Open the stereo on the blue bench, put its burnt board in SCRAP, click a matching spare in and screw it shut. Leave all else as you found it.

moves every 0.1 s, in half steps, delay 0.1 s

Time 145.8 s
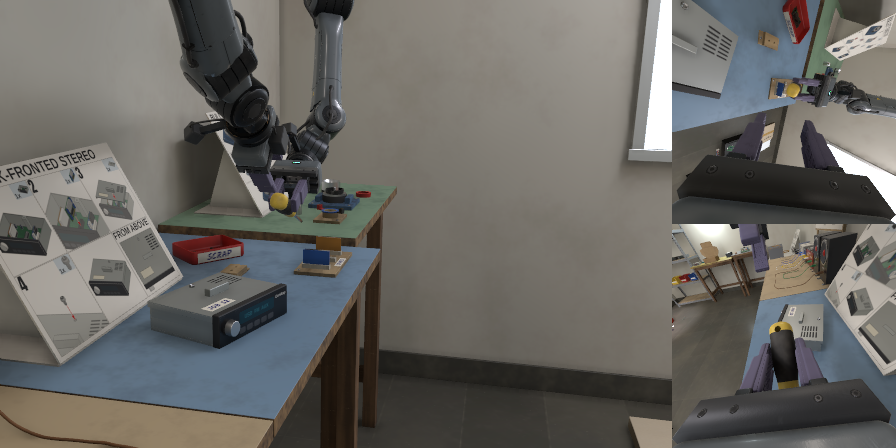C513 R473566585480538410402499521033e495464670 L472543545514563576514423562050e458454431

R472542597528500493500
R471542598528500493500
R474546588525500494500
R479554572521500496500
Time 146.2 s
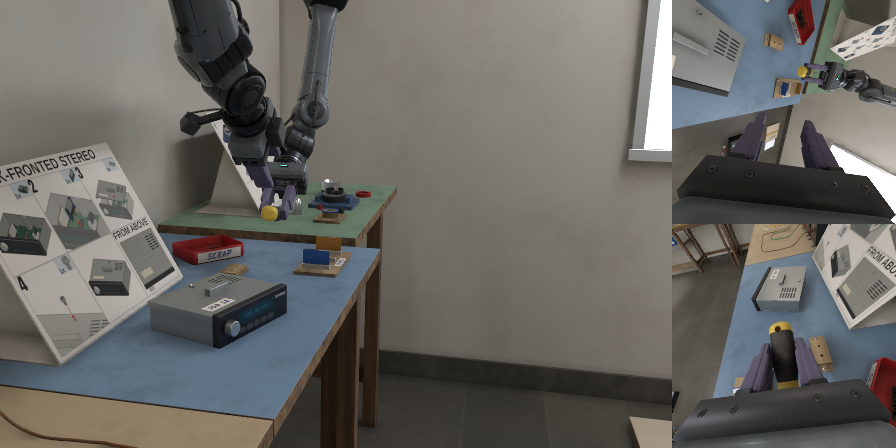C513 R467575607483557419402500520033e493459672 L471541543515566574514425564050e457452430

R487562550515500496500
R492562531510500497500
R495558516506500499500
R497554508
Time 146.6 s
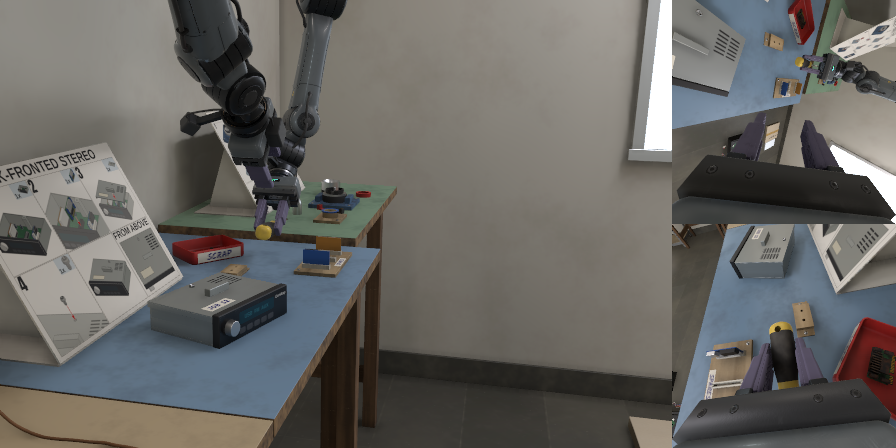C513 R463588619485566426402501520033e491465668 L471541543515566574514425564050e457452430

R500538503
R500516500
hold
hold
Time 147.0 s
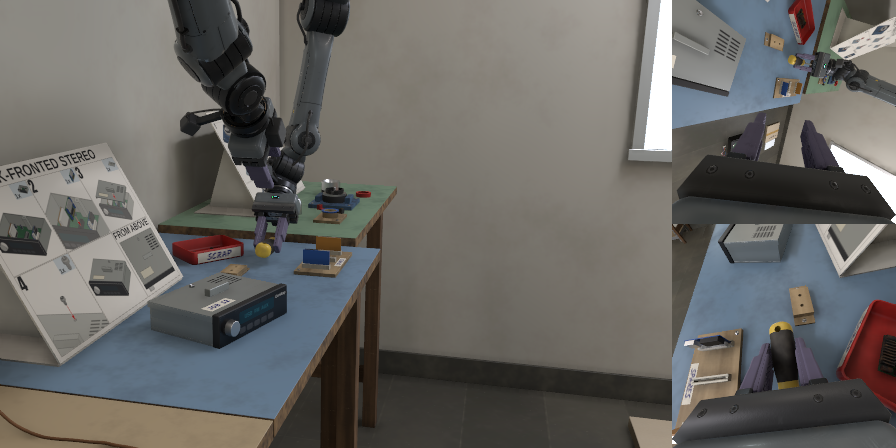C513 R463597620485567427402500520033e492473661 L471541543515566574514425564050e457452430

hold
R501510498
R501522498
R501526498
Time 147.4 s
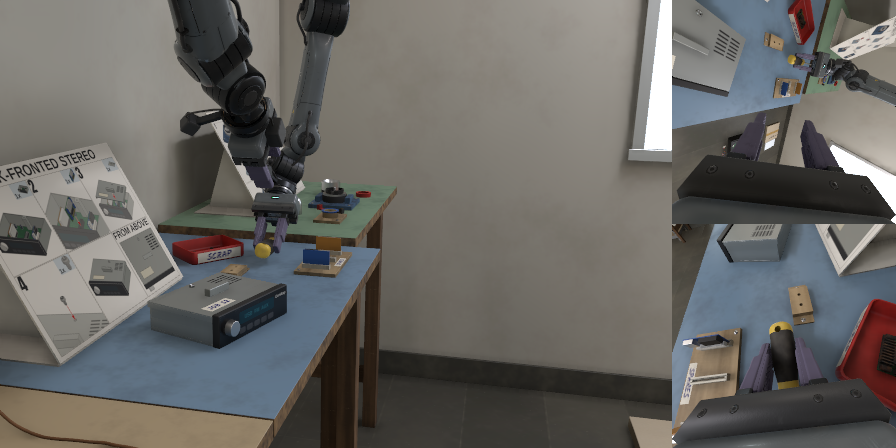C513 R463597620485567427402500520033e493473661 L471541543515566574514425564050e457452430

R500522500502500501521
R499512502
hold
hold
